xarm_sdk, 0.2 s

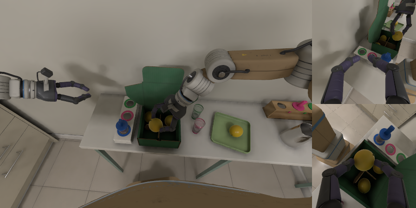R 350 -54 1018, -7 55 -84, 90 40 19, 46, tips 0 -31 146, 0 31 146. L 476 216 1106, 29 -79 -54, -94 -34 -1, 18, tips 0 18 146, 0 -17 147. Base. Head -8 54. Camera 90 -9 1515, 58 -8 -81, -14 -99 0
right.set_servo_cartesian([349.7, -54.2, 1018.1, 167.4, -31.1, 120.5])
right.set_gripper_position(311)
right.move_thumb(0.0, -31.3, 145.6)
right.move_index(0.0, 31.4, 146.0)
left.set_servo_cartesian([475.6, 216.4, 1105.8, -179.5, -57.2, -70.7])
left.set_gripper_position(123)
left.move_thumb(0.0, 17.6, 145.7)
left.move_index(0.0, -17.2, 146.6)
base.move(0.0, 0.0, 0.0)
head.move(-7.9, 54.0)

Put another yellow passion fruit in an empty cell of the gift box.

right.set_servo_cartesian([357.2, -29.2, 1009.6, 165.4, -29.4, 128.1])
right.set_gripper_position(211)
right.move_thumb(0.0, -21.5, 143.6)
right.move_index(0.0, 17.1, 143.0)
left.set_servo_cartesian([475.3, 217.3, 1105.7, -179.4, -57.1, -70.7])
left.set_gripper_position(127)
left.move_thumb(0.0, 18.3, 145.7)
left.move_index(0.0, -17.8, 146.7)
